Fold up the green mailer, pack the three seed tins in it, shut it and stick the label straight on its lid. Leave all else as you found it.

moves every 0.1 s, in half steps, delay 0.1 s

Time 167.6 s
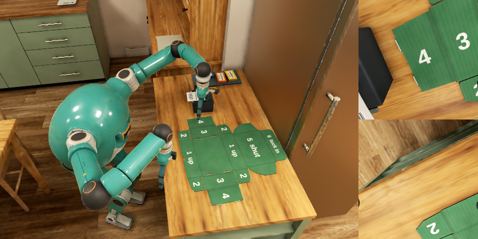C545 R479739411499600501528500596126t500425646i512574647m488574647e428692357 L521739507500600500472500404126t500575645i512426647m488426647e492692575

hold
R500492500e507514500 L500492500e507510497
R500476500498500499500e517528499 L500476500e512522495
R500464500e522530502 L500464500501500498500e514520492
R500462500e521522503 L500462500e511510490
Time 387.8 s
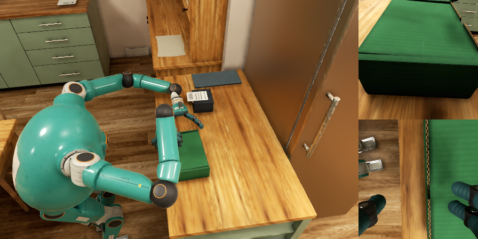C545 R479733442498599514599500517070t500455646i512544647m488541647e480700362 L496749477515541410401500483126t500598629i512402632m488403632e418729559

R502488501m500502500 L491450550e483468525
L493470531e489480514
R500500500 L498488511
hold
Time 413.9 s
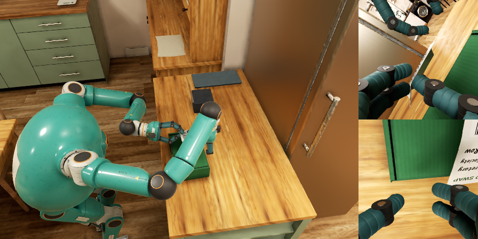C545 R521722428498599514483486598030t500476645i512523646m488523647e480691364 L493722445599513490484586451001t500503643i512485647m488484646e436739522

Lt500508502
Lt500507503
Lt500501503
Lt500496501
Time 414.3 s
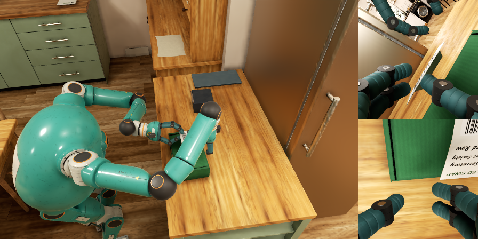C545 R521722428498599514483486598030t500476645i512523646m488523647e480691364 L493722445599513490484586451010t500512645i512485647m488484646e436739522

Lt500496501
Lt500493499
Lt500492498
Lt500492496
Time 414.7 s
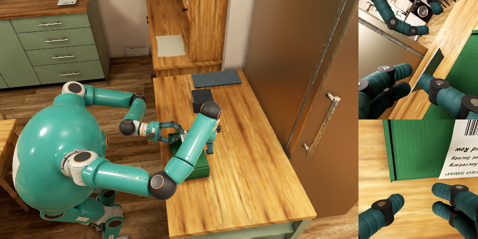C545 R521722428498599514483486598030t500476645i512523646m488523647e480691364 L493722445599513490484586451006t500508646i512485647m488484646e436739522

Lt500496497
Lt500503499
Lt500505499
Lt500506500
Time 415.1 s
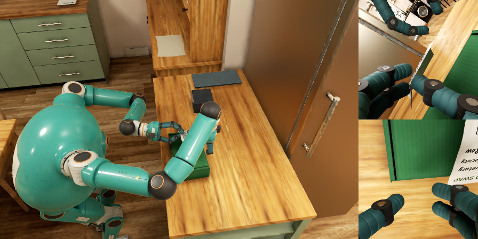C545 R521722428498599514483486598030t500476645i512523646m488523647e480691364 L493722445599513490484586451000t500502643i512485647m488484646e436739522

Lt500508502
Lt500509504
Lt500505503
Lt500499502
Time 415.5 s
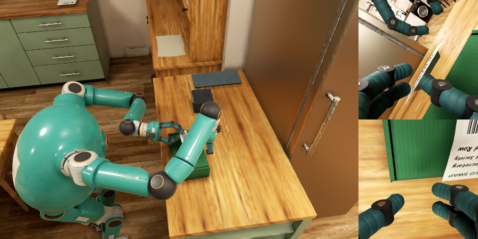C545 R521722428498599514483486598030t500476645i512523646m488523647e480691364 L493722445599513490484586451009t500511644i512485647m488484646e436739522

Lt500496501
L500502500t500506499i500498499m500499500
R497504501 L499508502498500499500t500508499
R496508500 L496516502497498498500t500509498
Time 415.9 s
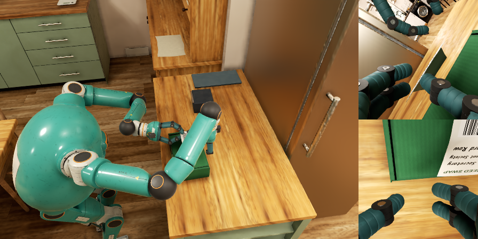C545 R521722428498599514483486598030t500476645i512523646m488523647e480691364 L493722445599513490484586451010t500511646i512485647m488484646e436739522

R496508500 L496520502t500506499
R496508500 L497518501497500501500
R494508499 L498518503497500501500
R496506500 L498514503498498499500t500500501
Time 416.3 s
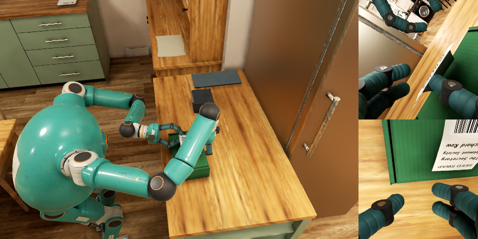C545 R520723428498599514483486598030t500476645i512523646m488523647e479692363 L492726445599512491485585449020t500521645i512484646m488483646e434742523

R498502499 L497506501498498499500t500499501
Lt500498501
Lt500498500
Lt500497500
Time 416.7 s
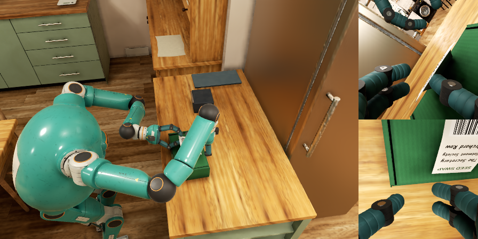C545 R519724428498599514483486598030t500476645i512523646m488523647e479692362 L492727446599512492486584448020t500520646i512484646m488483646e433744523

hold
Lt500498500
R489514510498500499500 L500506500498500503500
R476532525496500500500 L496514500496498507500t500499500
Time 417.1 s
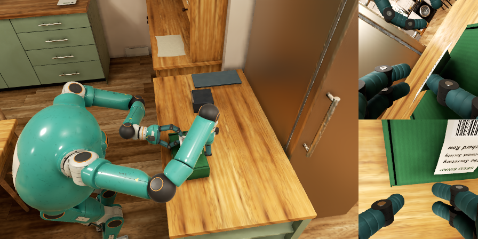C545 R519724428498599514483486598030t500476645i512523646m488523647e479692362 L492727446599512492486584448017t500518645i512484646m488483646e433744523

R473542542491500499500 L493520500496496511500e500506493
R478542557488500497500 L493520500496498514500
R482540561485500498500 L495518501497498512500
R484540558487500499500 L496520500497500512500
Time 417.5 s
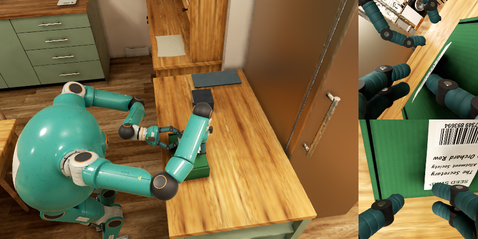C545 R514732436499600508483492598030t500476645i512523646m488523647e481695367 L490731446598519493480581445016t500517645i512484646m488483646e433745522

R489538542491500499500 L497514498
R493536524497500498500 Lt500501500
R494536510498500499500
R494534506 L500500500
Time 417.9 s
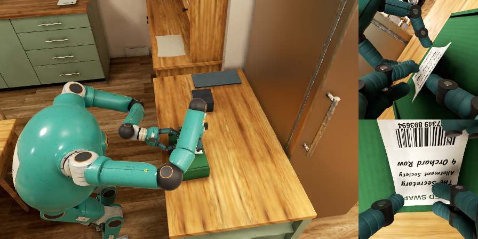C545 R512740445500600500483500599030t500476645i512523646m488523647e484698376 L490734446597524492476579444016t500517645i512484646m488483646e432746521

R498524503
hold
Rt500500501
Rt500502500i500499500m500499500
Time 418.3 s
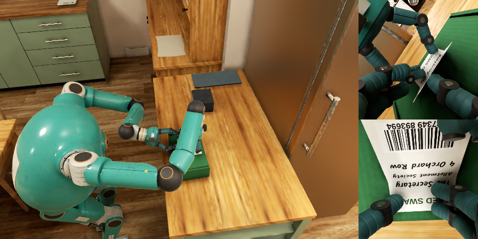C545 R511743446501600500483500599030t500475645i512522646m488522646e485700377 L490734446597524492476579444018t500518646i512484646m488483646e432746521

Rt500506499i500497500m500497500
Rt500507498i500496499m500496499 L491500499t500499500
L479500497
Ri500498500m500498500 L471500494t500497499
